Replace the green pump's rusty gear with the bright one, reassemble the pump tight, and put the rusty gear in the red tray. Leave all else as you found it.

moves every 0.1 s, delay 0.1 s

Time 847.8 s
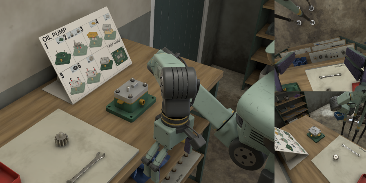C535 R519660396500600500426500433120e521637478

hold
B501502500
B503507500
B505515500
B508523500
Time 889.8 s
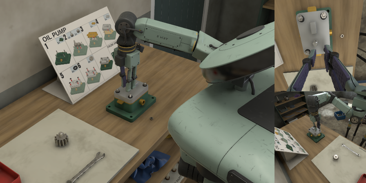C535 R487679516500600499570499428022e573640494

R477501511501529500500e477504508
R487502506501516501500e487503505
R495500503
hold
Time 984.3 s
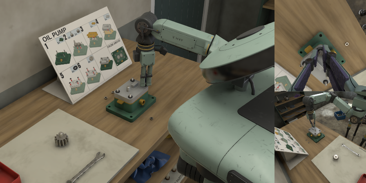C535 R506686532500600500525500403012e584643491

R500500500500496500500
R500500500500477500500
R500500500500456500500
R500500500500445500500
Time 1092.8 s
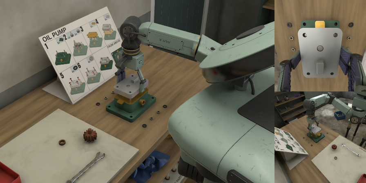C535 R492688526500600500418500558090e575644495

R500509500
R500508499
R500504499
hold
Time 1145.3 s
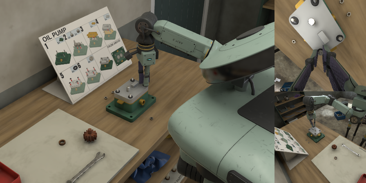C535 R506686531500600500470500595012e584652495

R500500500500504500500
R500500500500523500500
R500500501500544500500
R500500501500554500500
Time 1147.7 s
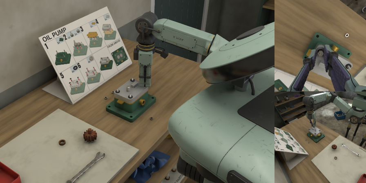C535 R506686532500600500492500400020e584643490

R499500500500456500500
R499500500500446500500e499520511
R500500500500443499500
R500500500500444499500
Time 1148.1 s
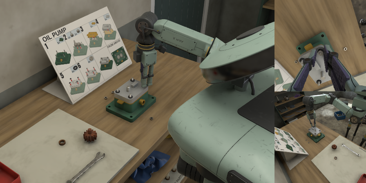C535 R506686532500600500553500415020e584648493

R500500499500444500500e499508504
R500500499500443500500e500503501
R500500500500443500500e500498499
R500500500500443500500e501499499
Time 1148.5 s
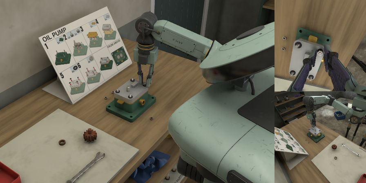C535 R506685532500600500598500481020e584652495

R500500500500443500500e500502501
R500500499500442500500e500499500
R500500500500444500500
R500500500500443500500e500498499
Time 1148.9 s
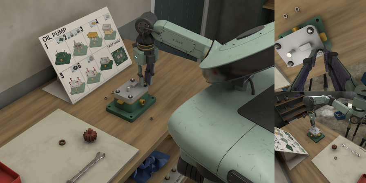C535 R506685532500600500579500561020e583652495

R500500500500444500500
R501500500500443500500e501499499
R500500500500445500500e501498499
R500500500500457500500
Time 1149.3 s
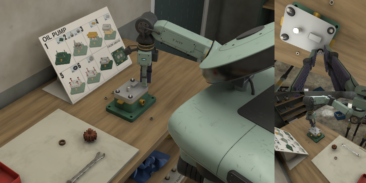C535 R506686532500600500509500600020e584653495

R500500500500471500500
R500500500500486500500
R500500500
hold
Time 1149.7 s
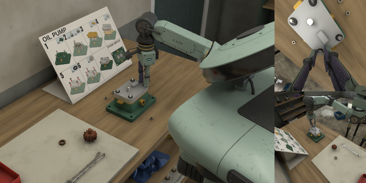C535 R506685532500600500473500596020e584654496

hold
R500500500500500500480
hold
hold
hold
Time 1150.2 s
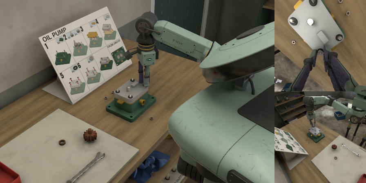C535 R506686532500600500473500596015e584654496

hold
hold
hold
hold
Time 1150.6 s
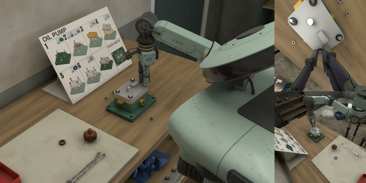C535 R506686532500600500473500596012e584654496

R500500500500512500500
R500500500500534500500
R500500500500551500500
R500500500500556500500
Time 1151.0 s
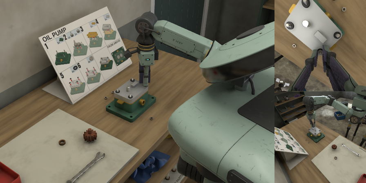C535 R506686532500600500495500600012e584652495

R500500500500556500500
R500500501500556500500
R500500501500557500500e499489494
R500500501500555500500e499496498
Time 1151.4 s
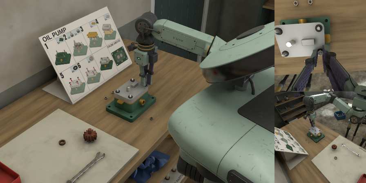C535 R506686531500600500571500571012e584644491

R500500501500557500500e500502501
R500500501500556500500e500499500
R500500501500556500500e500502501
R500500501500556500500e499499500
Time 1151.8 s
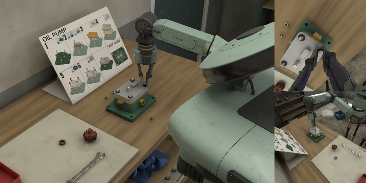C535 R506686531500600500600500496012e584643491

R500500501500556499500e499501501
R501500501500556499500e499498499
R501500501500557499500e500502501
R501500501500556500500e500498499
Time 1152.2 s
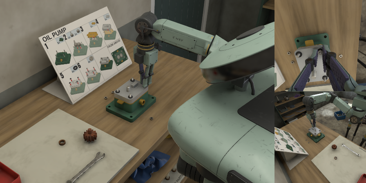C535 R505686532500600500564500424012e584643490

R501500501500550500500e500502501
R501500501500536499500e500503502
R501500501500521499510
R501500501500509500507
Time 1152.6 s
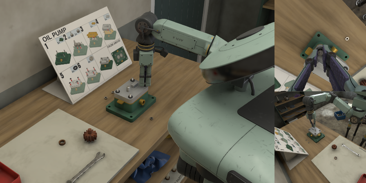C535 R505686532500600500501500400012e584644491

R501500500500502500500
hold
R500500500500487500500
R500500500500465500500
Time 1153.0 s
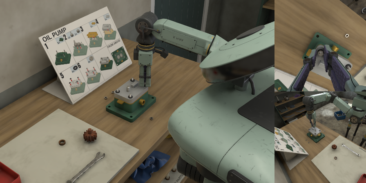C535 R506686532500600500492500400019e584644491

R500500500500450500500
R499500499500443500500
R499500500500442500500e497520510
R499500500500442500500e498509505
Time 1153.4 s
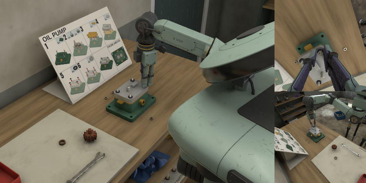C535 R506686532500600500553500415019e584649494

R500501500500444500500e500503501
R500500499501444500500e500500500
R500500499500443500500e501500499
R500500500500443500500
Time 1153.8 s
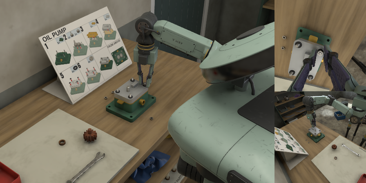C535 R506686532500600500599500483019e583652495

R501500500500443500500e501499499
R500501500500444500500
R500500500500443500500e500497499
R500500500500443500500e501500500
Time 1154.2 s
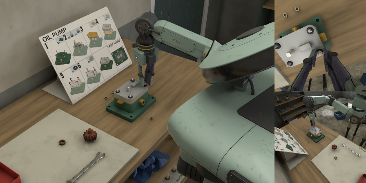C535 R506686532500600500579500561019e583653495

R501500500500447500500e501500500
R500500499500453500500e501497498
R500500500500467500500
R500500500500485500500
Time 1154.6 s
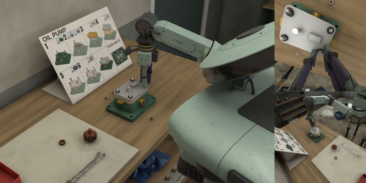C535 R506686532500600500513500599019e584652495

hold
R500500500500500500500
hold
R500500500500498500500
R500500500500495500500
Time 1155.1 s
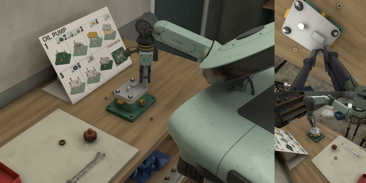C535 R506686532500600500500500600019e584652495

R500499500500495500481
hold
R500500500
hold
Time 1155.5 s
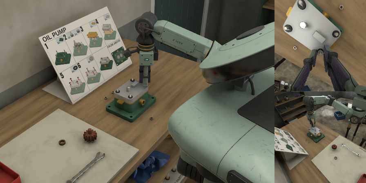C535 R506686532500600500494500600016e584653495

hold
hold
hold
hold
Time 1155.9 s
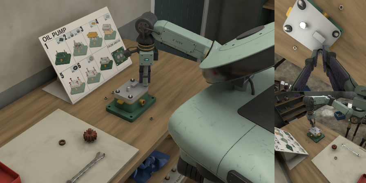C535 R506686532500600500494500600012e584653495

R500500500500512500500
R500500500500535500500
R500500500500551500500
R500500500500556500500
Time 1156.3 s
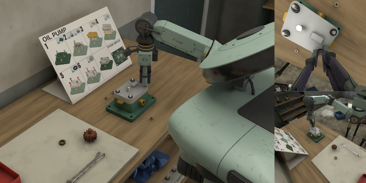C535 R506686532500600500517500599011e584651494

R500500500500557500500
R500500500500557500500e500489494
R500500500500557500500e500493496
R501500501500557500500e500500500
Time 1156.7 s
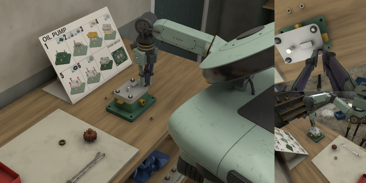C535 R506686532500600500584500554011e584644491

R501500501500558500500e500498499
R501500500500557500500e500501501
R501500500500557500500e500498499
R501500500500557500500e499501501
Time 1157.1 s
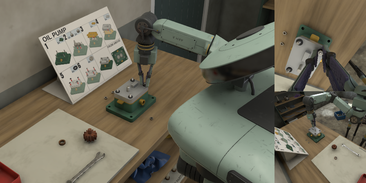C535 R505686532500600500597500474011e584644491

R501500500500558500500e499498499
R501500500500558500500e500501501
R501500500500555500500e500499500
R501500500499551500500e500498499
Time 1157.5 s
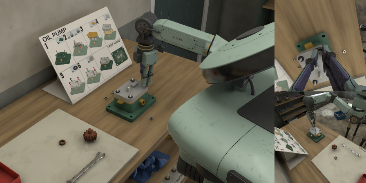C535 R506686532500600500545500411011e584643490

R501500500499539500510e500504502
R501500500500519500508
R501500500500505500500
hold
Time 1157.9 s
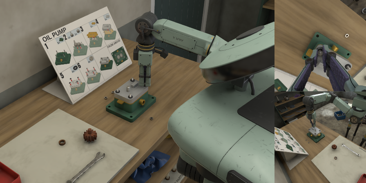C535 R506686532500600500492500400015e584644491

hold
hold
R499500500500487500500
R499500500500465500500
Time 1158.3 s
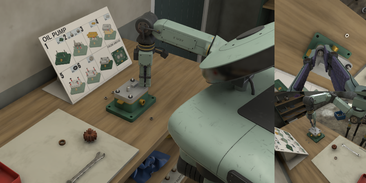C535 R506686532500600500493500400019e584644491

R500500500500449500500
R500501500500445500500e499520510
R500501500500443500500
R499500499500443499500e498505503
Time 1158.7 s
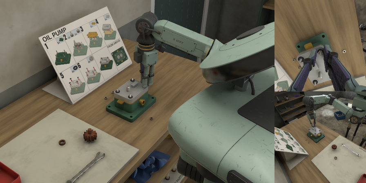C535 R506686532500600500561500421019e584650494

R500500499500443499500
R500500499500444500500e500498499
R500500500500442500500e501499499
R500500500500443500500e500499500
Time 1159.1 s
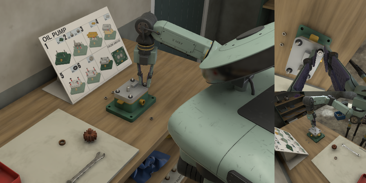C535 R506686532500600500600500493019e583652495

R500500500500443500500e500500500
R500500500500444500500
R500500500500444500500e501499499
R500500500500443500500e501498499
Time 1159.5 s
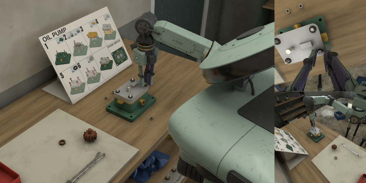C535 R506686531500600500572500569019e583653495

R501500500500449500500e501494497
R500500500500458500500
R500500500500472500500
R500500500500487500500
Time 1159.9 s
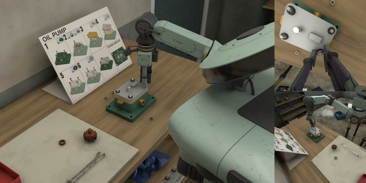C535 R506686532500600500512500599019e584652495

hold
hold
R500500500500501500481
hold
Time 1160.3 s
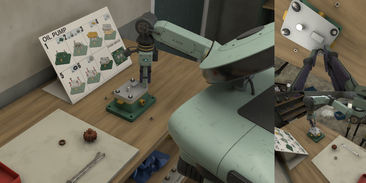C535 R506686532500600500505500600019e584653495

hold
hold
hold
hold
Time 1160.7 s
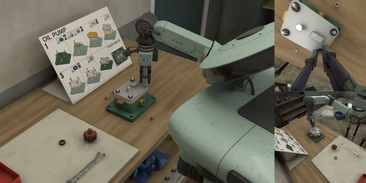C535 R506686532500600500506500600013e584653495

R500500500500504500500
R500500500500523500500
R500500500500544500500
R500500500500554500500e501479490
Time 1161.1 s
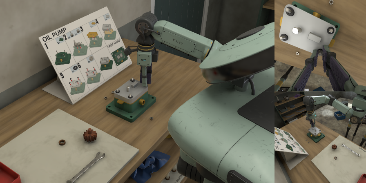C535 R506686532500600500529500596012e584652495

R500500500500556500500
R500500500500557500500e500483491
R500500500500557500500e499495498
R500500501500557500500e500498499
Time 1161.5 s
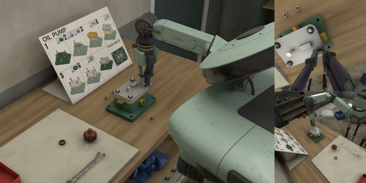C535 R506686531500600500590500544012e584644491

R500500501500556500500e500500500
R500500501500557500500e499498499
R500500501500558500500e499501501
R500500501500557500500e500504502
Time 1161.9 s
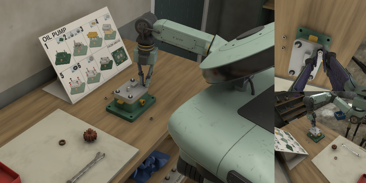C535 R506686531500600500593500463012e584643490

R501500501500557500500e500501501
R501500501500557500500e500496498
R501500501500555499500e500498499
R501500501500547499500
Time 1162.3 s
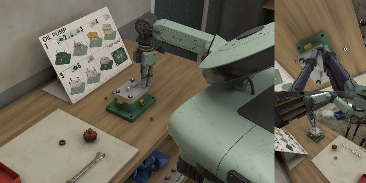C535 R505686532500600500535500406012e584643490

R501500501500536500510e500499500
R501500500500521500507
R501500500
hold
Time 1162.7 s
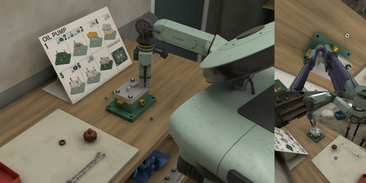C535 R506686532500600500492500400019e584643490

R500500500500496500500
R500500500500477500500
R499500500500456500500e500518509
R499500500500446500500
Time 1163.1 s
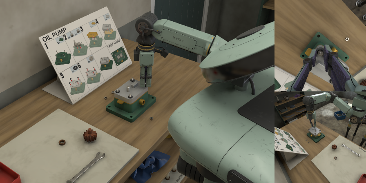C535 R506686532500600500514500401019e584644491

R500500500500443500500
R500500500500443500500
R500500500500442500500e499506503
R499500500500443500500
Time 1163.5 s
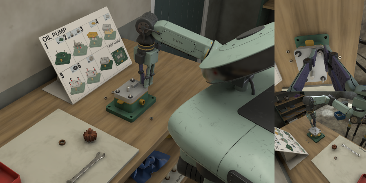C535 R506686532500600500582500443019e584652495

R500500499500443500500e500499500
R500501499500443500500e500498499
R501500500501443500500e500501500
R500500500500444500500e500500500
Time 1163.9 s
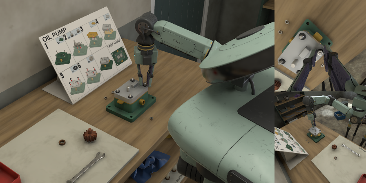C535 R506686532500600500597500524019e584652495

R500500500500444500500
R500500500500444500500e501498499
R500500500500444500500
R501500500500452500500e500501500
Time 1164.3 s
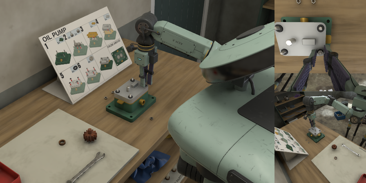C535 R506686532500600500548500588019e584653495

R500501500500464500500e501495497
R500500500500480500500
R500499499500493500500
hold
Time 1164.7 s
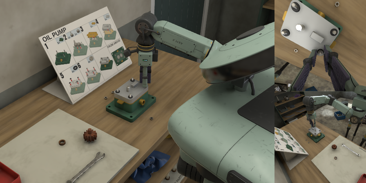C535 R506686531500600500505500600019e584652495

hold
R500500500500495500500
R500500500500491500481
R500500500500493500500
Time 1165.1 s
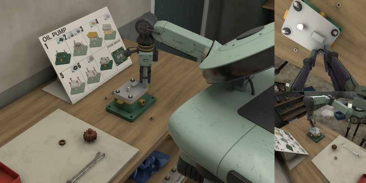C535 R506686531500600500501500600019e584652495

hold
hold
hold
hold
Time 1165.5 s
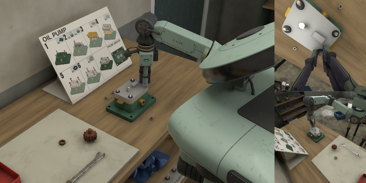C535 R506686532500600500496500600013e584653495

R500500500500504500500
R500500500500524500500e501489495
R500500500500545500500
R500500500500554500500
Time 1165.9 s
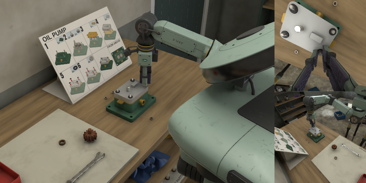C535 R506686532500600500520500598012e584651494

R500500500500556500500
R500500500500556500500e499489495
R500500500500557499500e499495498
R500500500500557499500e499499500
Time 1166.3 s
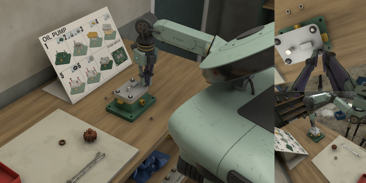C535 R506686532500600500585500552011e584644491

R501500500500557500500e500499499
R501500500500558500500e500500500
R501500500500554500500e500499500
R501500500500544500500
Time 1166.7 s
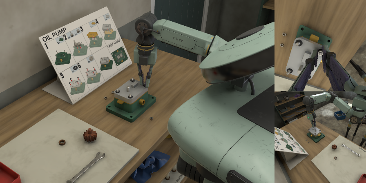C535 R505686532500600500596500471011e584644491

R501500500500531500500e500499499
R501500500500517500500
hold
hold
